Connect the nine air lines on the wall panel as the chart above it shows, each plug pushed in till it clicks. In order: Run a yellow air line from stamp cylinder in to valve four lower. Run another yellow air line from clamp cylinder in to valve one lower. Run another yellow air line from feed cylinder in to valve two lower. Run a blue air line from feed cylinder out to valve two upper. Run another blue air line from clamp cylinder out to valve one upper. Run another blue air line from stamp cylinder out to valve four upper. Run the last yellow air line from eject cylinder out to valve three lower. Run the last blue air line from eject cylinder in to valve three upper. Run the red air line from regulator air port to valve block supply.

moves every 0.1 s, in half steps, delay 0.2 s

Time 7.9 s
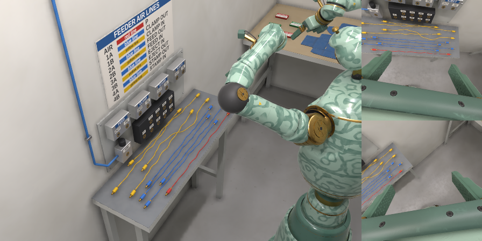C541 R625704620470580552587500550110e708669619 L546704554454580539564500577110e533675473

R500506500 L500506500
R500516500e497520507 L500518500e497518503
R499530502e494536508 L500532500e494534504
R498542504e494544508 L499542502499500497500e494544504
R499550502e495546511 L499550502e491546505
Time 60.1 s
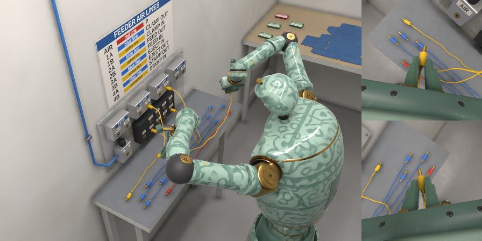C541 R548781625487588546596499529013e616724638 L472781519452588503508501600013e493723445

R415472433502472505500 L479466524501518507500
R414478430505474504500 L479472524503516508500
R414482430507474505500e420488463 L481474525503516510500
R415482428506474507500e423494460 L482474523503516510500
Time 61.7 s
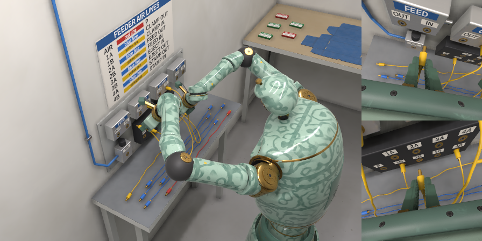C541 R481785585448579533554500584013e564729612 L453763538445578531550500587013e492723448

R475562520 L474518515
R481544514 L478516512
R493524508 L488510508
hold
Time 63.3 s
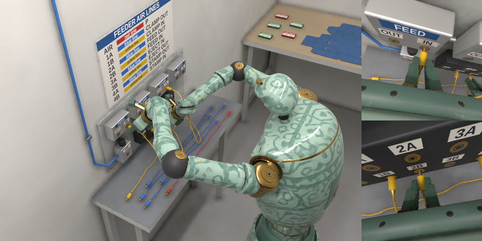C541 R468806593445577533552500586013e558745611 L442769545443576533551500586013e489727455

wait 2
R491500507501500503500 L491500505501500503500
R485500511503500503500 L484500508503500503500
R479500513505500504500 L479500513502500505500
R476500516 L477500514504500506500
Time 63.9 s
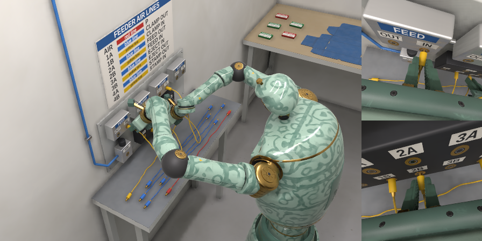C541 R467806593445577533552500586013e558746611 L441769545443575533551500586013e489728456

R481500514502500505500 L480502511
L481502510
hold
hold
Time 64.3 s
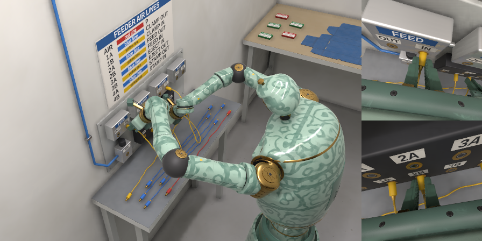C541 R466806594445576534552500586013e557747610 L440769546443574534551500586013e489728457

R491500507499500502500 L490500504500500500500
R497498503498500499511 L497500501499500497511
R499498502 L498500499
hold
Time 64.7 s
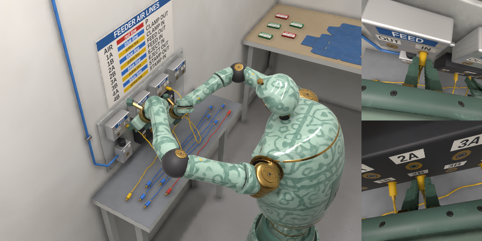C541 R466806594445577533552500586013e557746610 L440769546444576533551500586013e489728457

hold
R505494498 L508494497
R519486490 L520488489
R536470480501502498500 L536478476498496499500
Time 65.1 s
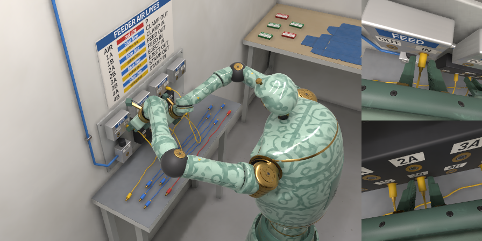C541 R466806594445577533552500586024e557746611 L439769546444575534551500586024e488728457

R551442471499506497500 L554470457496486494500
R558420470497510497500 L565472447496474490500
R559408472497514497500 L561486445495466487500
R559406472498514495500 L551504450496462490500
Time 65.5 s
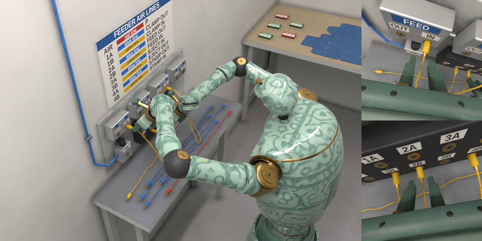C541 R474797590447577534554500584024e560740612 L448764539443577529545500589024e491724452

R560406475498516495500 L540522456497462492500
R564410481496518494500 L533532462498462495500
R573432506496524494500 L530536465499462497500
R580458537497532497500e544466520 L529538466498462499500
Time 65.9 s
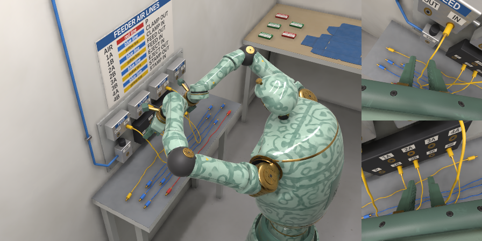C541 R487777584452579538563500578024e566724611 L458766529443581512519500598024e494719450

R579494565497538497500 L529538466499462497500
R574520582499540497500 L529536466499462497500
R572532588499540497500 L529538466499462497500
R571534590499540497500 L529538466499462497500
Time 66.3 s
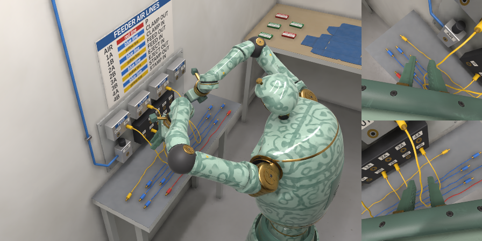C541 R503772594464581546579501561024e575717615 L464774522443582495491499600024e494718452

R573534590499542497500 L531544467499462497500
R572534588499542497500 L530550469498462499500
R569536584498540499500 L529558471497464501500
R565540579501540498500 L528564475497464503500
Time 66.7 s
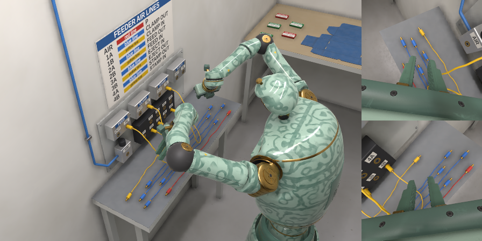C541 R518779613479582553593500536024e585718624 L470783515447582479463500593024e493719455

R559548567503540499500e526530530 L529570477496462505500
R550552557503538499500 L529574477494462504500
R542558545505538498500 L529576477497464503500
R534564533507538499500 L526574478497464503500
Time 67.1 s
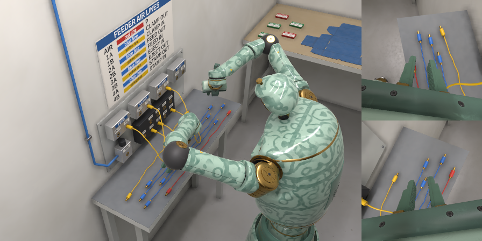C541 R530788629496582557600500507024e593723632 L476798509453580463439500579024e490725462

R531568526507538499500 L513574484496462505500e482560534
R529568525507538499500 L496568498496464505500e485564537
R527568524505538498500 L460546523497476501500
R520566525505538498500 L428522544500488500500
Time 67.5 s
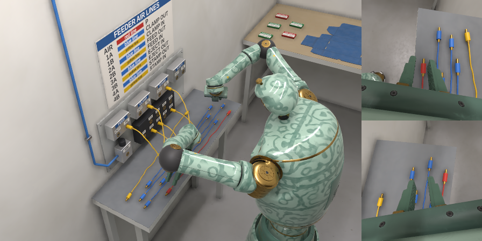C541 R538803636513580559598499479024e591731634 L480814506462577449420500560024e486736470

R490556535505532498500 L412508552500494500500
R456540545504524500500 L413504553499496502500
R446522543504514500500 L428500544
R453508530502506501500 L449498529502500501500
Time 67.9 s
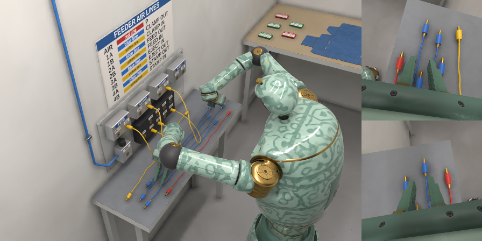C541 R538816644530577556589499454024e584740634 L465819515468576444414501551024e485743479

R473498513 L474496515
R490496503
hold
R502498501500500500500
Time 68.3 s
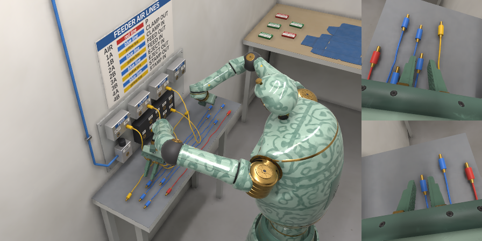C541 R530818649533577555586500450024e576745630 L456819520468577444413500550024e487745486

R500498500
hold
R501502498 L500500500
R501514498 L499514497
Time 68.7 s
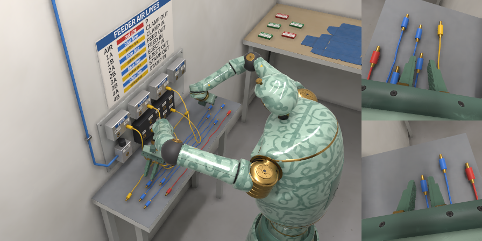C541 R530818649533577555586500450024e576745630 L456819520468577444414500550024e487745486

R501528498 L500528496500502500500
R500534500 L500534496
R500530500 L501532498
R501524498 L503526499
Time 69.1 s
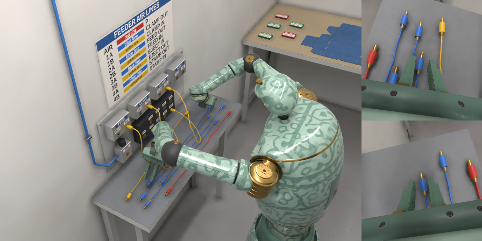C541 R530822649533577555586499450024e576747630 L455823520467577445414500551024e486747486

R501518498 L501518498
R501510498 L501510498
L501506498500500500497
R500500500
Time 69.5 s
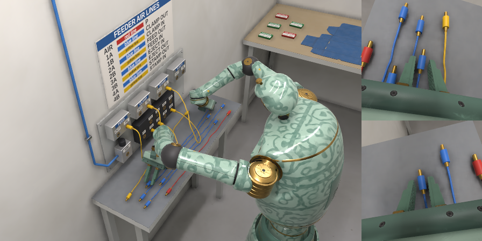C541 R530827649533577555586500450024e575751630 L456828520467577445414500551024e486751487

R500500500500500500476 L498506499500500500479
hold
hold
hold
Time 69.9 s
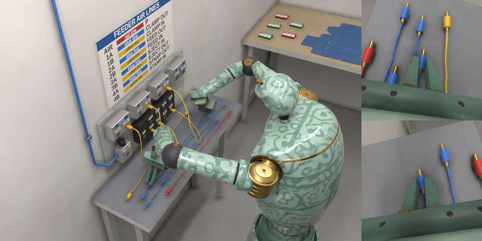C541 R530827649532577555586500450013e574751630 L456828519468576444414501551013e486751487

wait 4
R497500501
hold
R497500501
hold
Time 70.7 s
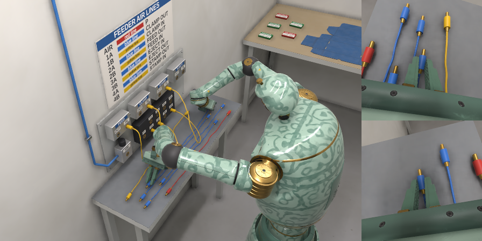C541 R530827649533577555586500450013e574751630 L456828519468576444414501551013e486751487

hold
R504480495500498500500 L503482497502504501500
R513458488500496500500 L516458493502506501500
R540446471500492500500 L541442478502508501500e495454459
R568448456500488500500 L566442465500512500500
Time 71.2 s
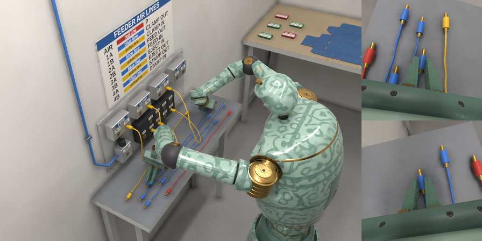C541 R530825649532577556587500451013e575750630 L456826519466576445415500553013e486750486

R584466448500484500500e564464528 L579460455500516500500
R593482443500484500500e559478524 L585480451498516499500
R594490439501484498500e551480519 L588490449498516499500
R589486441499484497500e544480514 L585486451498516499500
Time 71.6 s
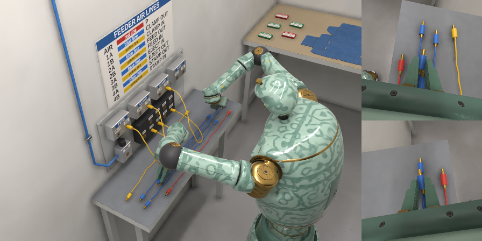C541 R544816639525577559592501460013e586740635 L470816512461577450421499561013e485740476

R555464451494478498500 L557464467502524496500
R515440463487470499500 L523440486504532491500
R483424473486466498500 L497422501505534487500
R466420482486464498500 L485418511507536488500
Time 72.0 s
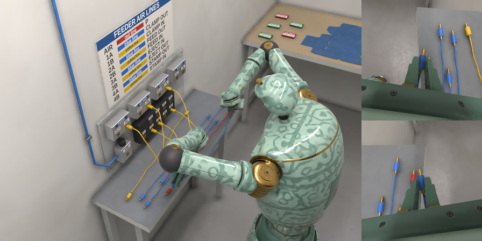C541 R559810628516578560597500475013e596735638 L484810504454578457432500573013e486735468

R459418485485464500500 L479418515507536488500
R457416484485464500500 L477416514507536488500
R456418482487464501500 L477416514507536488500
R451422478487464501500 L476420516506538490500
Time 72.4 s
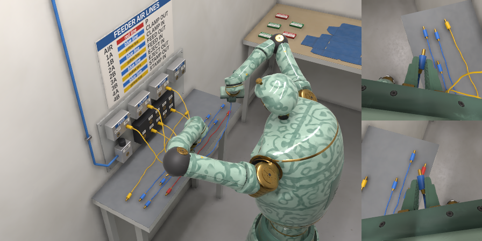C541 R552793624501585553600498502013e605726637 L481793506453584474453502588013e490724455

R440430467490464503500 L469428518505538493500
R428440455495464502500 L464436520503538497500
R418456443501464503500 L459450520503536503500
R412468436503464503500 L455462520503534508500
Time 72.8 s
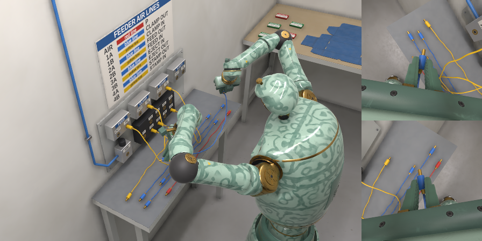C541 R540777618487588545596500529013e607720634 L475776510454588490479500598013e496719443

R410476431504466506500 L454468522503534510500
R408478430506468507500 L456470523502532512500
R410478429506468507500 L457470521502532512500
R408478428506468507500 L457470521502532512500
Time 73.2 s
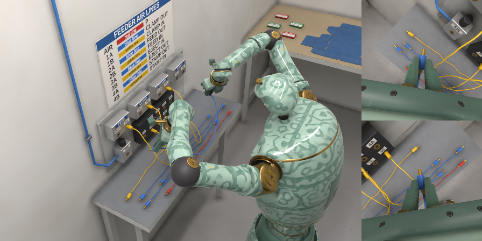C541 R521770603474587542585501552013e594715626 L465768515449586504505499600013e497719439

R408482430506466507500 L457472521503532510500
R406490434508466507500e433514453 L454474522503532510500
R405512452508468507500 L453484526502532512500
R405540474507472509500 L452494528502528512500
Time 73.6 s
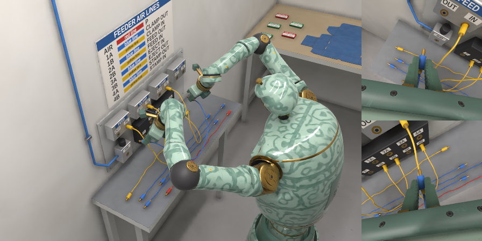C541 R501766588461584538570500571013e579713615 L456762519446582517529499596013e497721438

R417566503506478511500 L454508527503522508500
R433582522506482511500 L460518525504516506500
R447584530505488509500 L465522522504512506500
R457576530504492506500 L468522521502508505500
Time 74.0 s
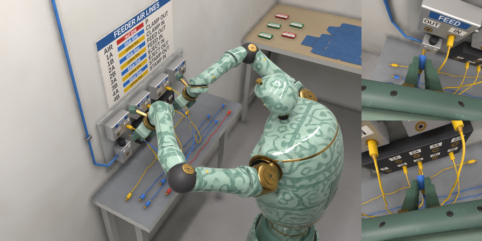C541 R482775584450579534556500583013e567721610 L445763525445579529547500588013e494725438

R469562524 L469522518
R478546517 L475518514
R490526509 L488508508502500501500
L497502501
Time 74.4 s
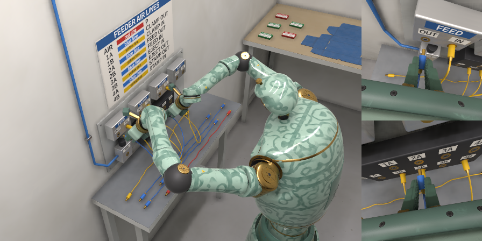C541 R473790590445577533551500586013e562732612 L438768529445577532551500586013e491728441

hold
hold
hold
hold
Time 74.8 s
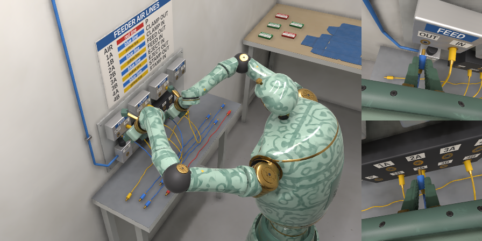C541 R473792590445577533551500586013e561734612 L437768530445576533551500586013e491729442

hold
R504498500
hold
hold
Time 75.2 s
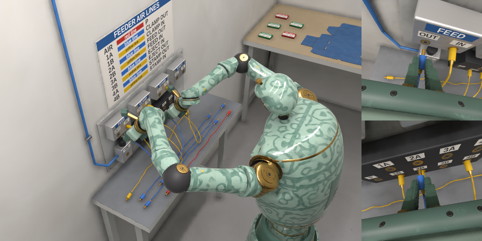C541 R473792590445577533552500586013e561735612 L437769530445576533551500586013e491729442

hold
hold
hold
R492500503 L494498504
R484500508501500503500 L485498509500502500500
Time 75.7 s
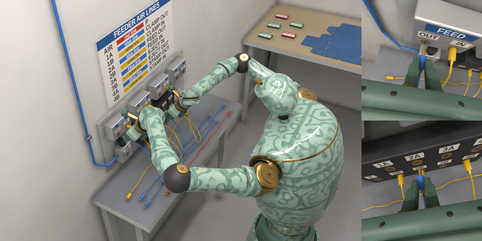C541 R473792590445577533552500586013e562734612 L437769530445577533551500586013e491729442

R482500508 L483498510
R485500509 L485498509
R488498508 L488498508501500503500
R488498508 L488498508
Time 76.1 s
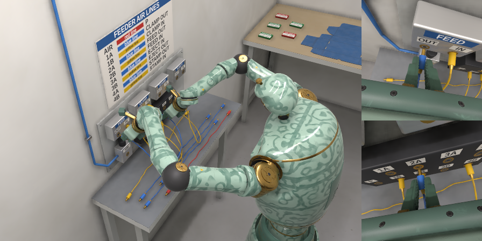C541 R470792592445576534552500586013e561736611 L434769531445577533552500585013e490730444

R491500507 L491498507
R494500504501500503500
hold
hold
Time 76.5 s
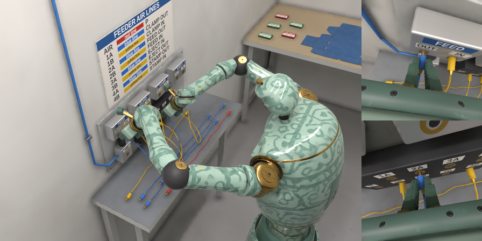C541 R468792593445576533552500586013e560737610 L433769533445577533552500585013e490730446

R491500505 L491498505501500503500
R485500509501498503500 L485500509502500505500
R479500513502498505500 L479500513
R476500516504500506500 L474500515504500506500
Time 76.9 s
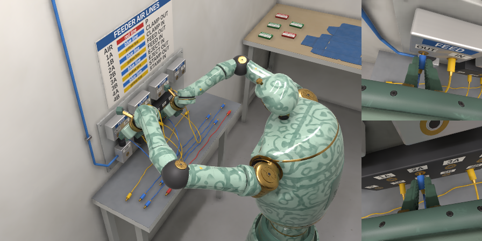C541 R468792593444576534552500586013e560737610 L432769533445576533552500586013e489730447

R479500513
hold
L483500510
hold
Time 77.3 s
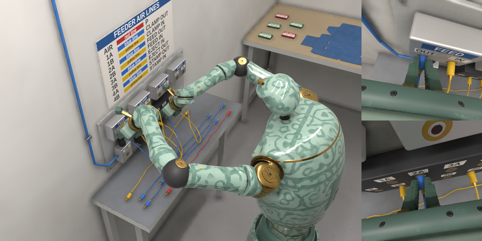C541 R466792594444575534552500586013e559738610 L431769534444575534552500586013e489731448

R483500510 L484500508
R491500507499500502500 L491498505501502503500
R497498501498500499511 L497498501498502499511
R499498502 L499498502
L499500502500500500500
L503496499
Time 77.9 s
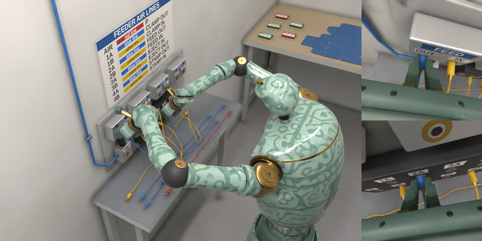C541 R466792594445576533552500586024e559737610 L431768534445576533552500585023e489730448

R506496496 L506494496
R520488489 L520488489
R537472478500502500500 L535480478500496500500
R558448470499508497500 L556472458498486495500
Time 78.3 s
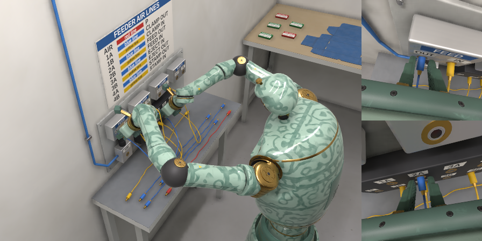C541 R466792594444576534552500586024e559737610 L431768534445576533552500585024e489730448

R571432464496514494500 L568474446497474490500
R575424464494518493500 L565486442496468490500
R578426467494520493500e531442493 L555500445495464491500
R585440483497526492500 L541516452496464494500
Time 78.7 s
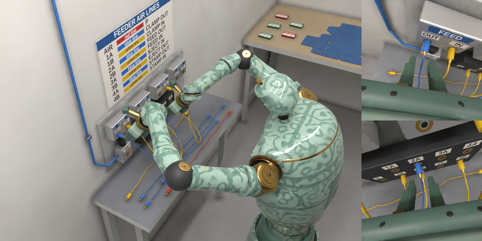C541 R477783588447577535556500583024e564727611 L441763526444578527543499590024e493726441

R590460502496532494500 L532528459498462495500
R584490526497538497500 L527536461500462496500
R578516547497540497500 L526536463499462497500
R572530556497540497500 L525536460499464497500
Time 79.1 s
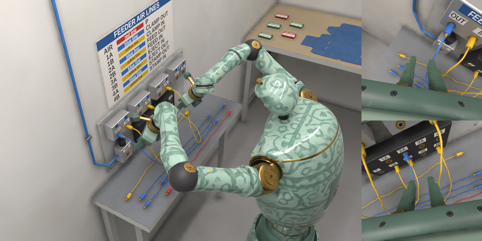C541 R495770585457580541570501571024e571716610 L450766516443581511518500598024e495723438

R571534559499540497500 L525536460499464497500
R572534557499540497500 L527538461499462497500
R572534557499540497500 L528538464499462497500
R570534557499540497500 L527540466498464499500
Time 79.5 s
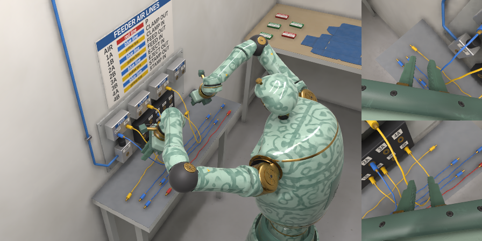C541 R510775596471582550587501549024e578715616 L455774507443582495491499600024e495723437

R569536552499540497500e526518532 L527546466498464499500
R564540545501540498500e516524528 L526554468498464499500
R558548539503538499500 L527560470497464501500
R551554529503538499500 L526564474497464503500
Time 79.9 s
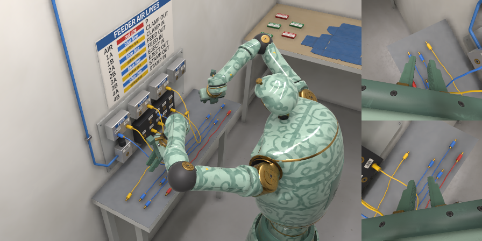C541 R525783608488583555598500521024e584718623 L461783500447582480464500593024e494724439

R546560521505538498500 L528570475496464505500
R540566514507538499500 L527574476494464504500
R535566510507538499500 L524574478495464502500
R536568508505538498500 L524572479497464503500
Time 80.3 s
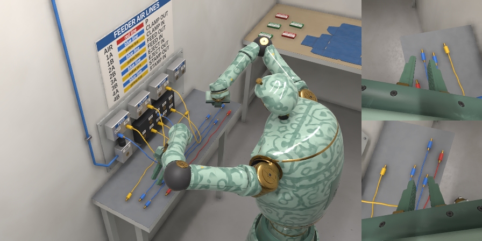C541 R536795615505581558600500493024e584724627 L467797494452580464440500580024e490729444

R530568510505538498500 L517570485496464505500
R508562523507536499500 L482556508497470503500
R479552537505530498500 L444538531499478502500
R442534546503520499500 L423520546499488502500
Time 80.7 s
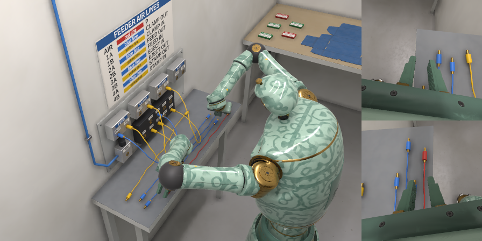C541 R543810617522579558594499465024e579733628 L471813490462578450421501561024e486737452

R423514551502510501500 L418508548499494502500
R429502542502504501500 L431500541
R448500531 L454498529502500501500e498518527
R472498515499500502500 L476498516e499512508
